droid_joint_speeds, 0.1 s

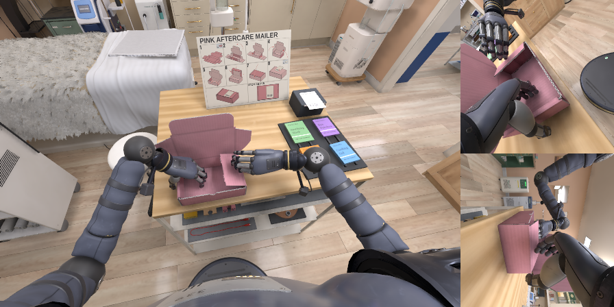R joints 0 32 -13 112 94 -56 -116, 454 -105 959, 67 49 -56, -39 87 29, 52, tips 15 12 124, 20 75 125, 4 83 126, -12 83 121, -28 84 109. L joints 18 18 -24 108 51 -97 -50, 422 94 902, 1 11 -99, -3 99 11, 78, tips 15 0 124, 21 -93 125, 4 -93 125, -13 -94 121, -28 -94 107. Torso joints 780. Base. Head -8 54. Camera 116 -12 1482, 58 -8 -81, -14 -99 0

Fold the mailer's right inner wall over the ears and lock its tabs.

[0.01, -0.17, -0.11, -0.23, 0.09, -0.03, -0.28, 0.41, 0.000, 0.000, 0.000, 0.003, 0.013, 0.003, 0.000, 0.000, 0.000, 0.000, 0.000, 0.000, 0.000, 0.000, 0.000, 0.00, -0.01, -0.02, 0.02, -0.02, -0.01, 0.03, 0.11, 0.000, 0.000, 0.000, 0.000, 0.000, 0.000, 0.000, 0.000, 0.000, 0.000, 0.000, 0.000, 0.000, 0.000, 0.000, 0.000, 0.000, 0.000, 0.00, 0.00, 0.00]
